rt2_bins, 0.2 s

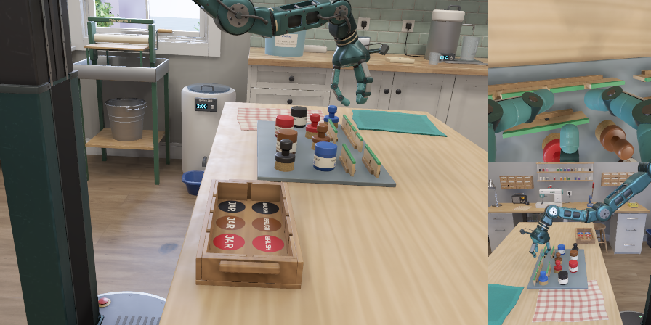R 675 143 1005, 20 -26 -95, -54 -83 12, 33, tips 0 -25 152, 21 12 153, -22 12 153. Base. Camera 376 -1029 1251, 0 94 -35, 100 1 4

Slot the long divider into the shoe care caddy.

0 131 124 111 128 128 128 220 128 134 125 121 124 125 135 124 125 128 128 128
